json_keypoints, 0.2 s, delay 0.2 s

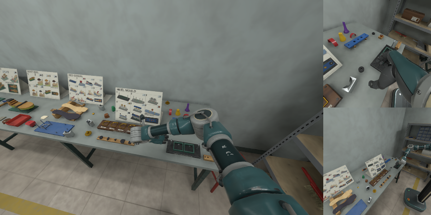R 556 -15 132, 44 0 -90, -1 -100 0, 67, tips 15 6 124, 21 88 126, 4 88 125, -12 89 122, -28 90 109. Base. Camera 139 -8 755, 75 -5 -66, -7 -100 0
{"arm": {"points": [503.4, -15.2, 240.4, 556.0, 28.1, 132.6, 555.2, -58.4, 132.1], "thumb": [15.1, 6.3, 124.4], "index": [20.8, 87.6, 125.5], "middle": [4.1, 88.0, 125.5], "ring": [-12.4, 88.6, 121.7], "little": [-28.0, 89.9, 108.7]}, "base": [0.0, 0.0, 0.000]}

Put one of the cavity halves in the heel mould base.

{"arm": {"points": [501.9, -16.2, 241.2, 554.6, 27.3, 133.3, 553.9, -59.7, 133.0], "thumb": [15.3, 5.9, 124.4], "index": [20.9, 87.5, 125.5], "middle": [4.0, 88.1, 125.5], "ring": [-12.5, 88.7, 121.7], "little": [-28.0, 90.5, 108.6]}, "base": [3.0, 2.0, 0.020]}
